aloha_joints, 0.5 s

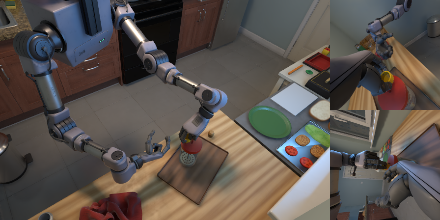R joints 12 13 90 96 -73 42, 503 -96 222, -25 93 26, 84 34 -43, 55, tips 15 12 124, 24 82 125, 5 82 126, -11 40 66, -27 38 59. L joints 61 -18 36 30 -100 -89, 603 -20 204, -2 -2 -100, 34 94 -3, 29, tips 15 -26 124, 22 -69 125, 5 -69 125, -12 -43 56, -28 -40 51. Torso joints 553. Base. Camera 756 -592 998, -30 61 -74, 86 50 7
[1.063, -0.317, 0.624, 0.529, -1.743, -1.550, 0.30, 0.015, -0.026, 0.124, 0.022, -0.069, 0.125, 0.005, -0.069, 0.125, -0.012, -0.043, 0.056, -0.028, -0.040, 0.051, 0.201, 0.221, 1.565, 1.680, -1.281, 0.739, 0.57, 0.015, 0.012, 0.124, 0.024, 0.082, 0.125, 0.005, 0.082, 0.126, -0.011, 0.040, 0.066, -0.027, 0.038, 0.059, 0.553, 0.000, 0.000, 0.000]

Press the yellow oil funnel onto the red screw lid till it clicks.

[1.070, -0.314, 0.585, 0.530, -1.715, -1.567, 0.14, 0.021, -0.071, 0.102, 0.020, -0.044, 0.117, 0.005, -0.046, 0.115, -0.012, -0.042, 0.056, -0.027, -0.040, 0.051, 0.201, 0.221, 1.565, 1.681, -1.281, 0.739, 0.57, 0.015, 0.012, 0.124, 0.024, 0.082, 0.125, 0.005, 0.082, 0.126, -0.011, 0.040, 0.066, -0.027, 0.038, 0.059, 0.553, 0.000, 0.000, 0.000]
